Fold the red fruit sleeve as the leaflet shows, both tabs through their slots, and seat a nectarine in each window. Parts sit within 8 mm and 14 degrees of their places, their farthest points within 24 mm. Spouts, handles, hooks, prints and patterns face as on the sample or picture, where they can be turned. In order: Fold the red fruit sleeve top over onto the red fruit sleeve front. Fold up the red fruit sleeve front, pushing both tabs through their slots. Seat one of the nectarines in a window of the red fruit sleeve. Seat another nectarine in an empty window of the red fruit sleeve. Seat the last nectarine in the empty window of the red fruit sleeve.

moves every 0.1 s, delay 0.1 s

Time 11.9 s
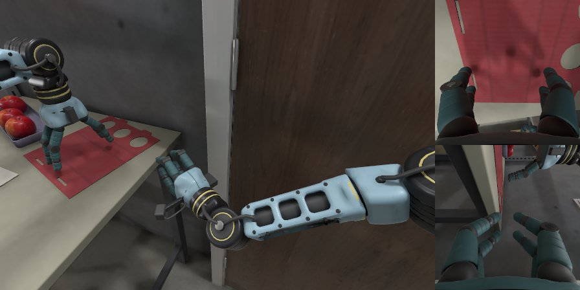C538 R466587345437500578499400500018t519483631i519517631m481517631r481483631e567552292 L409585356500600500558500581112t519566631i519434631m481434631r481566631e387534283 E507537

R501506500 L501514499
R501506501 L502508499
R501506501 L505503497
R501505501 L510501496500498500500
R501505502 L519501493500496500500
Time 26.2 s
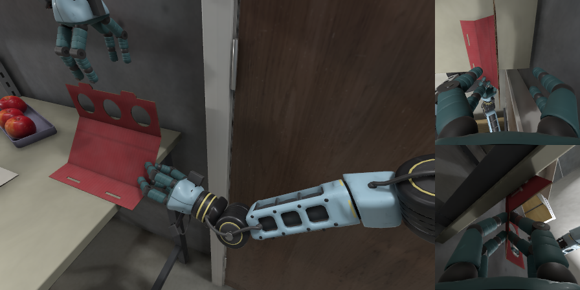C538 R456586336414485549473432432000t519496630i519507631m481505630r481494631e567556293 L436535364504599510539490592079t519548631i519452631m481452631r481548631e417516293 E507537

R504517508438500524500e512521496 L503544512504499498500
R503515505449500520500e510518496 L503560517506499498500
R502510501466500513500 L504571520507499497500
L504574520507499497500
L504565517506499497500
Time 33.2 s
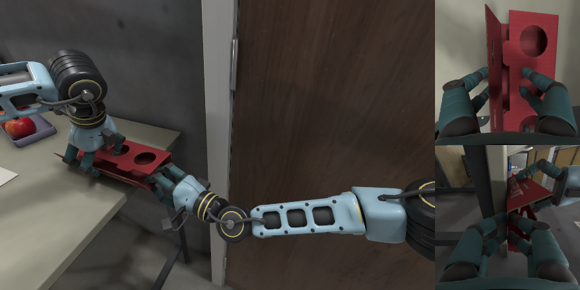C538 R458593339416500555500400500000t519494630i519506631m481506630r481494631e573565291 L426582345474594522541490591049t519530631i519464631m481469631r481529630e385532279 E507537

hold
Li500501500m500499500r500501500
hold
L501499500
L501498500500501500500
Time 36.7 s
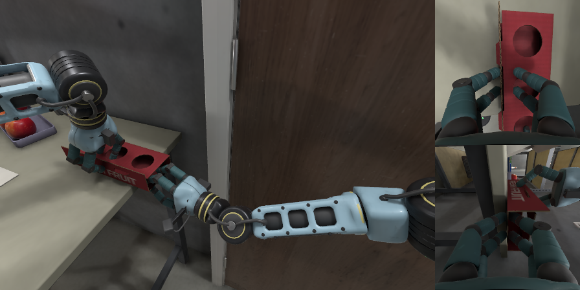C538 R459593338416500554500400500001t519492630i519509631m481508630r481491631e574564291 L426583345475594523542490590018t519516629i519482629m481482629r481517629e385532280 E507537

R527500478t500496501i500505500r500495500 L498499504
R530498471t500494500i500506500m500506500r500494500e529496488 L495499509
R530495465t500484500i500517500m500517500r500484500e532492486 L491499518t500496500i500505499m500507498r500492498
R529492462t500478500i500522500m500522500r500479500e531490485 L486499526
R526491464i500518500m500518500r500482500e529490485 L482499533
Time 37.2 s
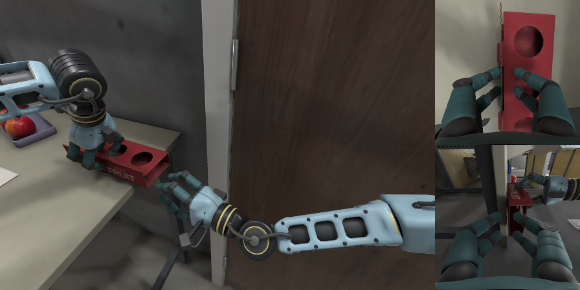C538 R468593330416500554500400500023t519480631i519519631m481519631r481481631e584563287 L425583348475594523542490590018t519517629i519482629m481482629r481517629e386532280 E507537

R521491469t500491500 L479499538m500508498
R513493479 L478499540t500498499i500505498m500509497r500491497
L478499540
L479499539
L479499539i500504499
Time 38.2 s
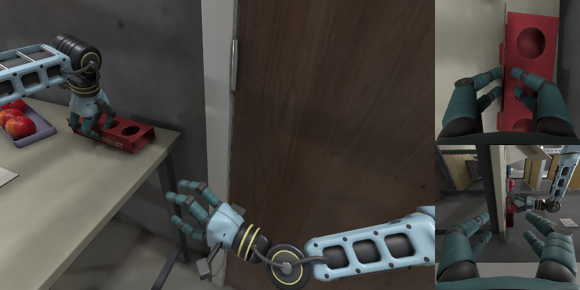C538 R476590319416500554500400500057t519463631i519537631m481537631r481463631e592560282 L408583379475594522542490590012t519513628i519485629m481483629r481516630e399534294 E507537

L489500521t500507502i500496501m500499500r500501500
L493499512t500510503i500493502m500495501r500506501
Lt499510503i500493502m500494501r500506501
Lt499507502m500495501r500506501
Lr500503501
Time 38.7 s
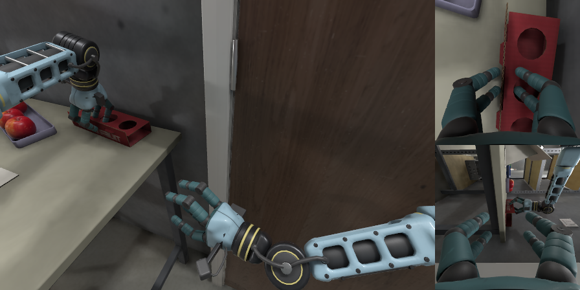C538 R476590318416500554500400500057t519463631i519537631m481537631r481463631e592560282 L403583388475594522542490590025t519521631i519480630m481479630r481520630e407537299 E507537

Lm500499500r500501500
L501500499
hold
Lt501500500
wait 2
Lt500508500i500492500m500493500r500507500
L500499499t500509499
L501496499t500509499
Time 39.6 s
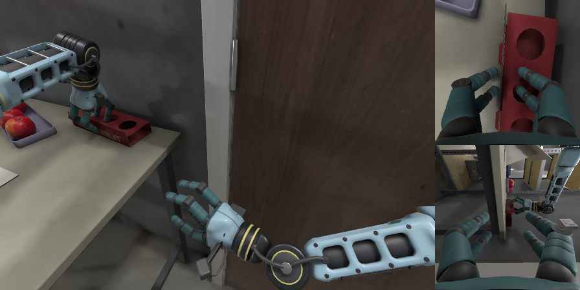C538 R476590319416500554500400500057t519463631i519537631m481537631r481463631e592560282 L403583388474594523542490590032t519525631i519476631m481476631r481524631e407537300 E507537

L502492500t500503500
L502481500t500499500
L501470498t500505500i500492500m500492500r500508500
L501463488t500513500i500484500m500484500r500516500
L502461475
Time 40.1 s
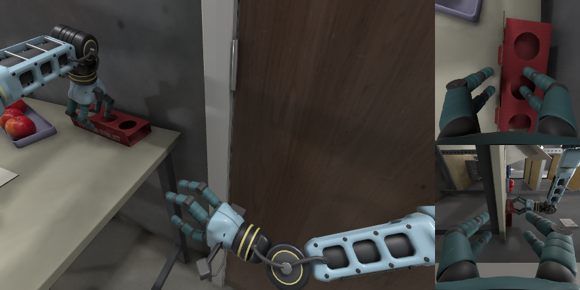C538 R476590318416500554500400500057t519463631i519537631m481537631r481463631e592560282 L404578388475594523542490590048t519533631i519469631m481469631r481531631e409536300 E507537

L502462458m500490500
L502464446i500496500e459480462
L502471446e463485464
L502478453
L502488469
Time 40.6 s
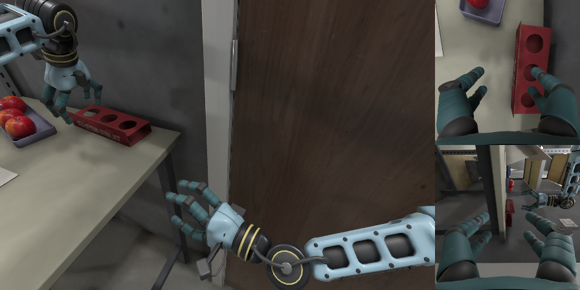C538 R476590318416500554500400500057t519463631i519537631m481537631r481463631e592560282 L404564374474594524542489590074t519545631i519455631m481455631r481545631e397528289 E507537

L501494483
hold
hold
hold
hold
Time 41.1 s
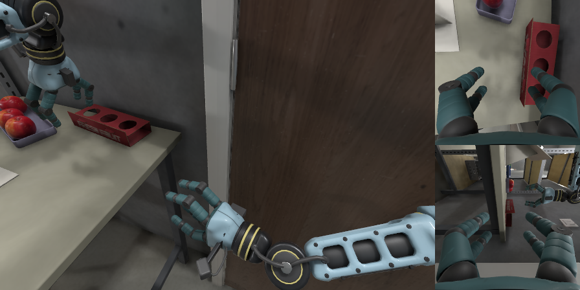C538 R476590319416500554500400500057t519463631i519537631m481537631r481463631e592560282 L404561366475594523542490590074t519545631i519454631m481455631r481545631e392527284 E507537

L501499499
hold
L501498499
hold
L501498499
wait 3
R501497499 L501497499
R501493499e500494500 L501493499e501493501
R501487499e500488500 L501487499e501487501
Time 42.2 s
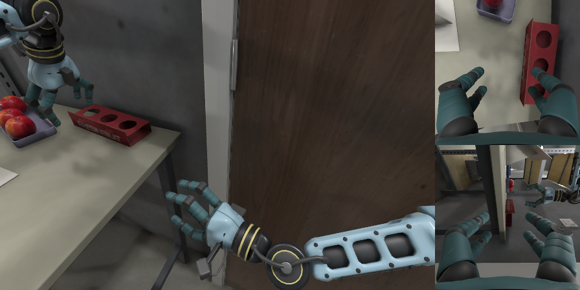C538 R476590319416500554500400500057t519463631i519537631m481537631r481463631e592560282 L404560366475594523542490590074t519545631i519454631m481455631r481545631e392527284 E507537

R500482499e499482500 L501481499e501481501
R500477499e499478500 L501476499e501477501
R500472499e500473500 L501471499e502473501
R501466499e501469500 L501466499e503471501
R501466499e501469499 L500466498e503471501
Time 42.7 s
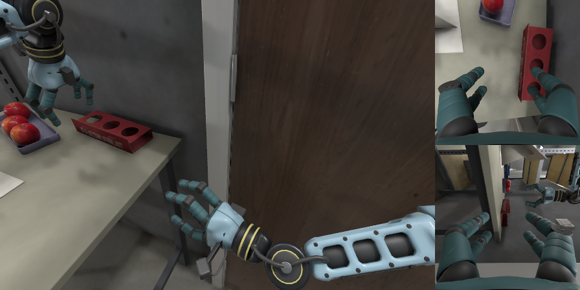C538 R476590319416500554500400500057t519463631i519537631m481537631r481463631e592560282 L405560366475594523542490590074t519545631i519454631m481455631r481545631e392527284 E507537

R501470499e501472500 L500470498e502473501
R501472499e500474500 L500472499e501474501
R500473499e500474500 L501473499e501473502
R500471499e500473500 L501471499e501472502
R501471498e500472500 L501470499e501471501
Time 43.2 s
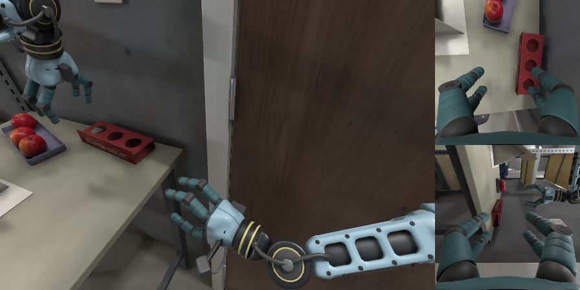C538 R476588319416500554500400500057t519463631i519537631m481537631r481463631e593559282 L404558366475594523542490590074t519545631i519454631m481455631r481545631e393526284 E507537

R501470498e500471500 L501470499e501471501
R501470499e500471500 L501469498e501471501
R501471499e500472500 L501471498e501472501
R501472499e500473500 L501472498e501473501
R501473499e500474500 L501473499e501473501
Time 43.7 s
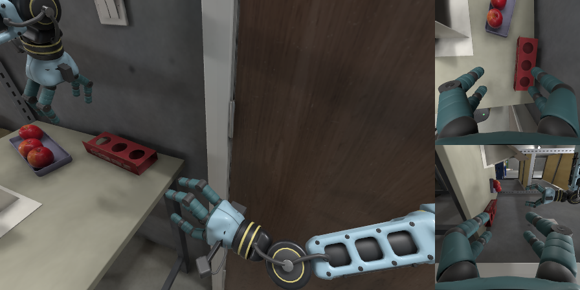C538 R476588319416500554500400500057t519463631i519537631m481537631r481463631e593559282 L404558366475594523542490590074t519545631i519454631m481455631r481545631e393526284 E507537

R500472499e500473500 L501472499e501472501
R500471499e500472500 L501471499e501471501
R500470499e500471500 L501470499e501471501
R501469499e500470500 L500468499e502470501
R501471499e500472500 L500471498e501472501
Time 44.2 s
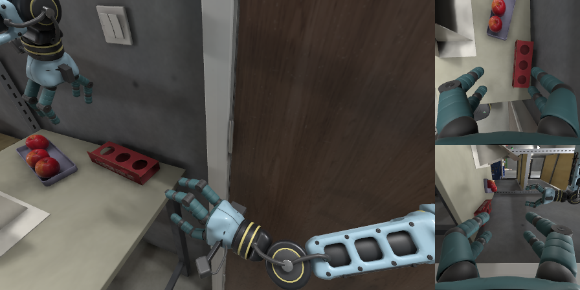C538 R476588318416500554500400500057t519463631i519537631m481537631r481463631e592559282 L405559366475594523542490590074t519545631i519454631m481455631r481545631e393526284 E507537

R501472498e500473500 L501472498e501473501
R501472498e500474500 L501472498e501473501
R501472499e500473500 L501471499e502473502
R501473499e500474500 L501472499e501473502
R501472499e500473500 L501472499e501472501
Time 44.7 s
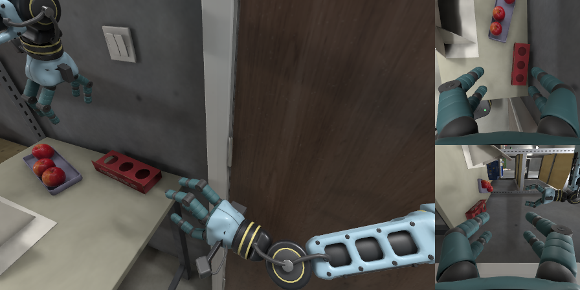C538 R476588318416500554500400500057t519463631i519537631m481537631r481463631e593559282 L404558366475594523542490590074t519545631i519454631m481455631r481545631e393526284 E507537

R501472499e500473500 L501472498e501472501
R500473499e499474500 L501473498e501473501
R500477499e499477501 L501477498e500475501
R501483498e499481501 L501482499e500479501
R501489498 L501488499e500486501
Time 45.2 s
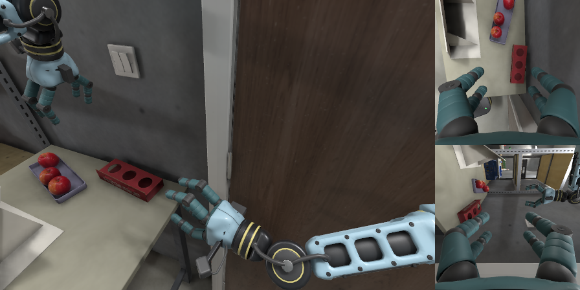C538 R476589319416500554500400500057t519463631i519537631m481537631r481463631e592559282 L404559366475594523542490590074t519545631i519454631m481455631r481545631e392526284 E507537

hold
hold
hold
hold
B498502498
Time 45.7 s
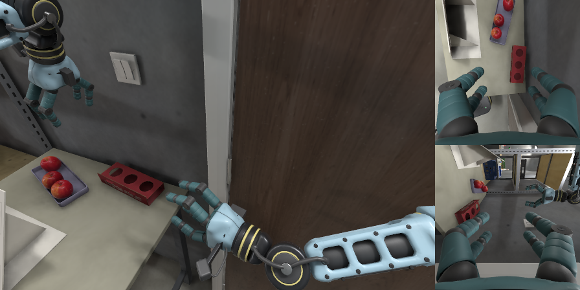C538 R476590318416500554500400500057t519463631i519537631m481537631r481463631e592560282 L404560366475594523542490590074t519545631i519454631m481455631r481545631e392527284 E507537

B491507491
B480514480
B469522469
B461530461
B456535455
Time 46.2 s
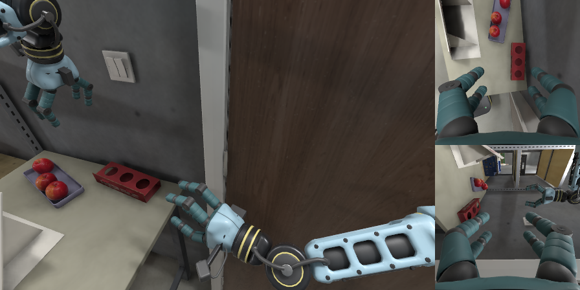C538 R476590317416500554500400500057t519463631i519537631m481537631r481463631e592559284 L404560365474594522542490590074t519545631i519454631m481455631r481545631e391526282 E507537

B453537452
R499500502 B452537451
B454535453
B459532458
B467526465
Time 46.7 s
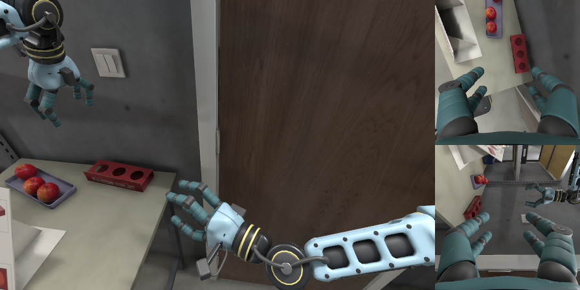C538 R476590319416500554500400500057t519463631i519537631m481537631r481463631e593560286 L405560366475594523542490590074t519545631i519454631m481455631r481545631e393527285 E507537

B475519474
B485511485
B494505494
B497505495
B493511488
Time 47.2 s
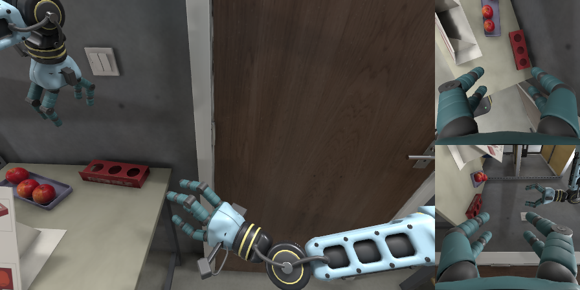C538 R476590319416500554500400500057t519463631i519537631m481537631r481463631e593560282 L405560367475594523542490590074t519545631i519454631m481455631r481545631e393527285 E507537

B487520479
B482527471
B477534464
B474540458
B471545453
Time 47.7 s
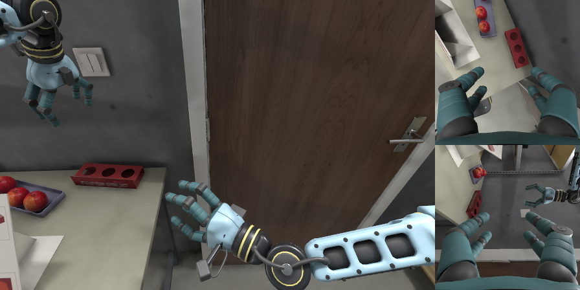C538 R476590318416500554500400500057t519463631i519537631m481537631r481463631e593559285 L404560366474594523542490590074t519545631i519454631m481455631r481545631e393527283 E507537

B469550448
B466554444
B465556442
B464558440
B464559439
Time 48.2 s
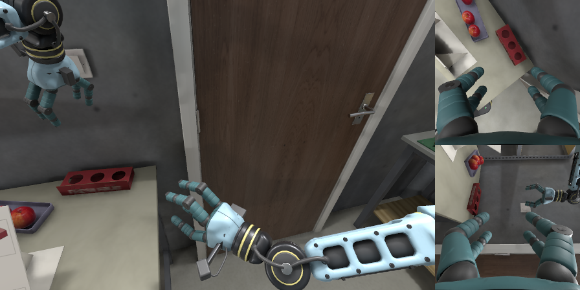C538 R476590318416500554500400500057t519463631i519537631m481537631r481463631e594560286 L404560366474594523542490590074t519545631i519454631m481455631r481545631e394527284 E507537

B464559439
B464557440
B465555442
B467552446
B470548450
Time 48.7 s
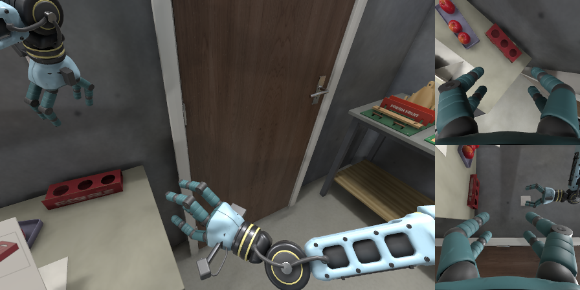C538 R476590319416500554500400500057t519463631i519537631m481537631r481463631e594560286 L405560366475594523542490590074t519545631i519454631m481455631r481545631e394527284 E507537

B473543455
L502500500 B476537461
B480530468
B484524475
B489517482
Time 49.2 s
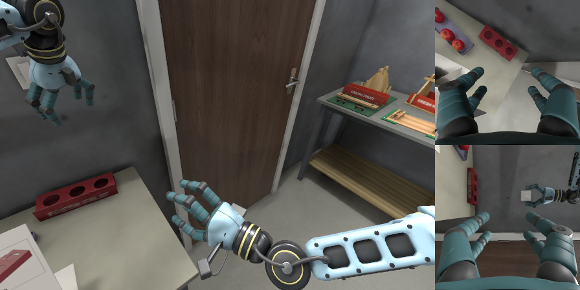C538 R477590319416500554500400500057t519463631i519537631m481537631r481463631e594560284 L405561367475594523542490590074t519545631i519454631m481455631r481545631e394527284 E507537

B494510489
hold
hold
hold
hold
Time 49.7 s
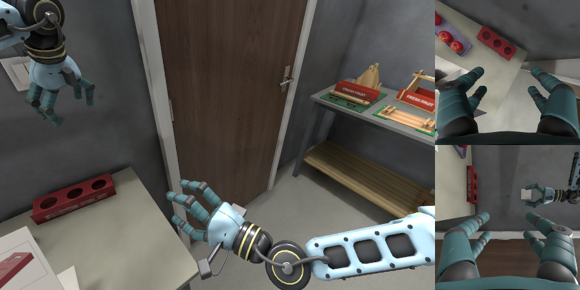C538 R476590319416500554500400500057t519463631i519537631m481537631r481463631e592560281 L405560366474594522542490590074t519545631i519454631m481455631r481545631e392527284 E507537

hold
hold
hold
hold
hold
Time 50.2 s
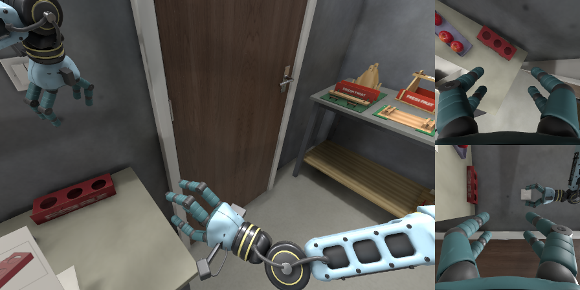C538 R476590318416500554500400500057t519463631i519537631m481537631r481463631e592560282 L404560366475594523542490590074t519545631i519454631m481455631r481545631e392527284 E507537

hold
hold
hold
E513501
E538502
E572503
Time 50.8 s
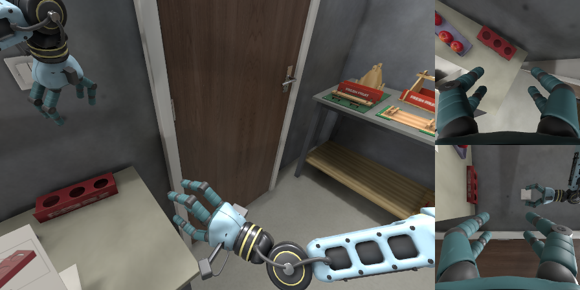C538 R478590319417500556500400500057t519463631i519537631m481537631r481463631e594559279 L408560369475594523545490589074t519545631i519454631m481455631r481545631e394527287 E508538

E604504
E627505
E637505
E634505
E617505
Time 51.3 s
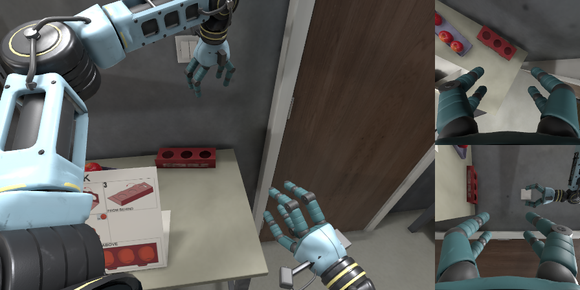C539 R532589312464500593500400500057t519463631i519537631m481537631r481463631e605559214 L502560393493594533587490548074t519545631i519454631m481455631r481545631e443526333 E543539

E587504
E551502
hold
hold
hold
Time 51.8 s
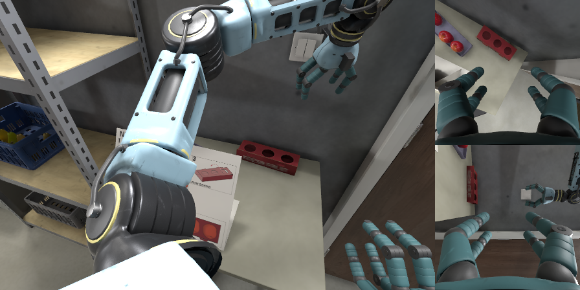C540 R560589293500500600500400500057t519463631i519537631m481537631r481463631e591559175 L561560379505594534599490513074t519545631i519454631m481455631r481545631e485526345 E564540

hold
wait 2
L494505500500497501500
L488513502500494501500
L477526506499490502500
L467537509499487503500
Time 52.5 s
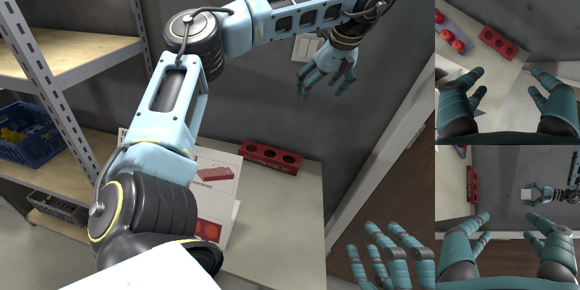C540 R560589292501500600500400500057t519463631i519537631m481537631r481463631e591559175 L560562379503594534598490516074t519545631i519454631m481455631r481545631e485526345 E565540

L457549513499483505500
L450556514500480505500
L447561515501477506500
L446562515501475507500
L448560514502473508500
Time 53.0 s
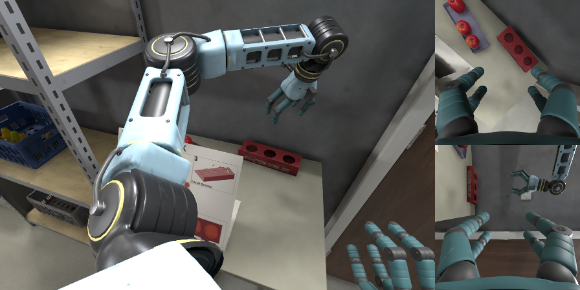C540 R560589292501500600500400500057t519463631i519537631m481537631r481463631e591559174 L542583385489594532591496541074t519545631i519454631m481455631r481545631e474536350 E565540

L450558514503472509500e487527505
L450558514505472509500e488527504
L448560515506473509500e488527503
L446562516507475508500e488525502
L446562516507477507500e488523501
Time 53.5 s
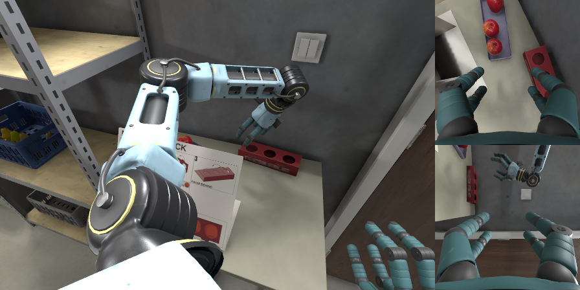C540 R560589292501500600500400500057t519463631i519537631m481537631r481463631e591559174 L521608391466590529569503572074t519545631i519454631m481455631r481545631e467547352 E565540

L449558514506480506500e491521501
L454552513506483506500e495517501
L463541510505487505500e499513501
L474529506505490504500e502510500
L485517503e502506500
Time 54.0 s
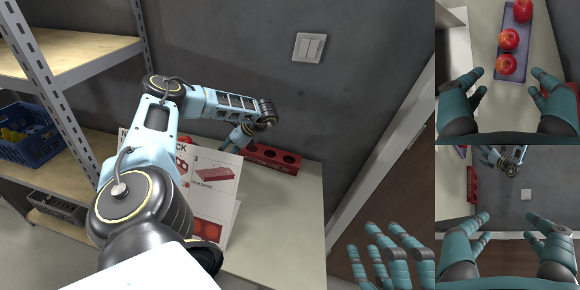C540 R560589292501500600500400500057t519463631i519537631m481537631r481463631e591559174 L502630397452584525548501588074t519545631i519454631m481455631r481545631e464555352 E565540

L492507501502497501500e502504500
Le502501500
hold
hold
hold
L493512502
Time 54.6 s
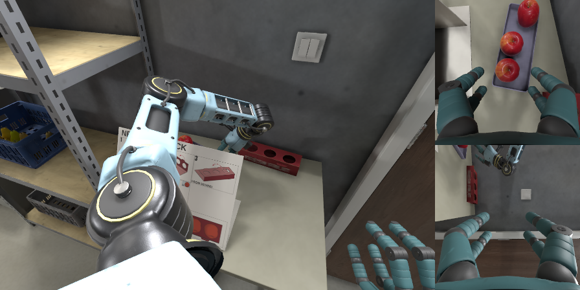C540 R560589292501500600500400500057t519463631i519537631m481537631r481463631e591558174 L499632398450583525545500590074t519545631i519454631m481455631r481545631e464556352 E565540

L486525505
L480533507
L478534508
L482527507
L486520505
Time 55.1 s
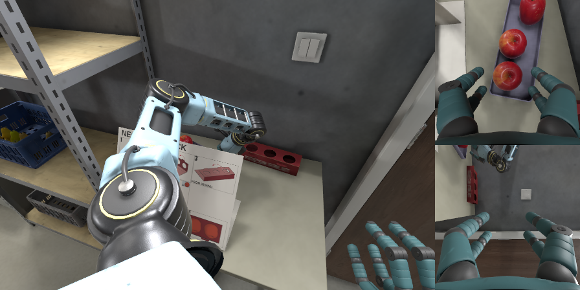C540 R560589292501500600500400500057t519463631i519537631m481537631r481463631e591558174 L494641401450583525544500590074t519545631i519454631m481455631r481545631e465558352 E565540

hold
L496504500
hold
Lt500493500i500506500m500506500r500494500
Lt500487500i500512500m500512500r500487500
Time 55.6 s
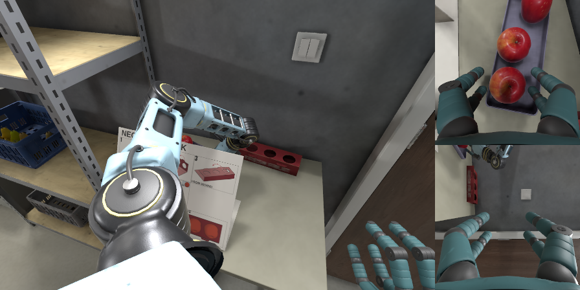C540 R560589292501500600500400500057t519463631i519537631m481537631r481463631e591558174 L491647402450583525545500589074t519545631i519454631m481455631r481545631e465559352 E565540

Lt500487500i500512500m500512500
Lt500488500i500512500m500512500r500488500
Lt500488500i500512500m500499500r500501500
Lt500495500i500511500m500499500
Lt500495500i500505500
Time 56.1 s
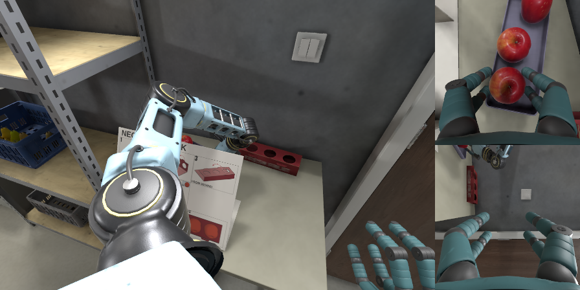C540 R560589292501500600500400500057t519463631i519537631m481537631r481463631e591558174 L491647402450583525545500589042t519528631i519469631m481463631r481537631e465559352 E565540

Lt499500500r500499500
Lt500496499i500505498m500508499r500492499
Lt500492497i500512496m500515498r500486498
Lt500489497i500516495m500519497r500482497
Li500513496m500519497
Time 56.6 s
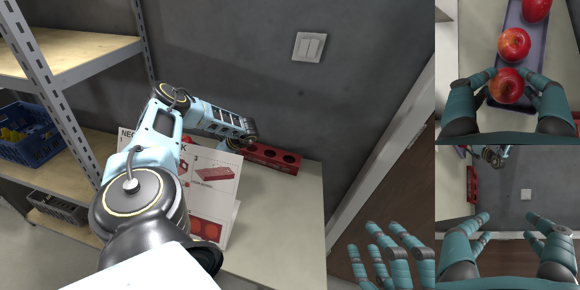C540 R560589292501500600500400500057t519463631i519537631m481537631r481463631e591558174 L491647402450583525545500589030t519524630i519477630m481463631r481536631e465559352 E565540

Li500511497
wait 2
L500492498
L501482498
L503466497
L506454496500499499500
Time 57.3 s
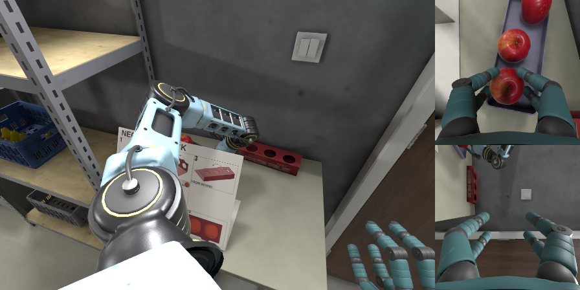C540 R560589292501500600500400500057t519463631i519537631m481537631r481463631e591558174 L491645402450583525545500589025t519521630i519480630m481465631r481534631e464559352 E565540

L513457495503496496500
L522468496507493493500
L536479497512487487500
L548485499516482482500
L558489500519476476500
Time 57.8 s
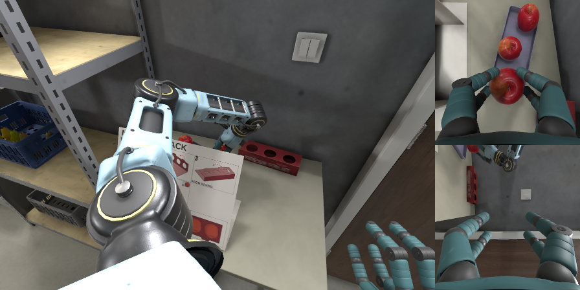C540 R560589292501500600500400500057t519463631i519537631m481537631r481463631e592559174 L498631401454585527538491592025t519521630i519480630m481465631r481534631e461557352 E565540

L563491501520472471500
L565493501521467464500
L565495501521463459500
L564499500518460455500
L564502500515460453500
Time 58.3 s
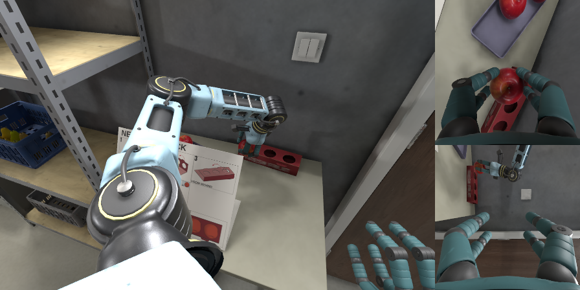C540 R560589292501500600500400500057t519463631i519537631m481537631r481463631e591558174 L523628402478590538489459591024t519521630i519480630m481465631r481534631e468556353 E565540

L567507500510462453500
L570510500507466456500
L568513499503470460500
L563513499501475465500
L550511498500480471500e531509497
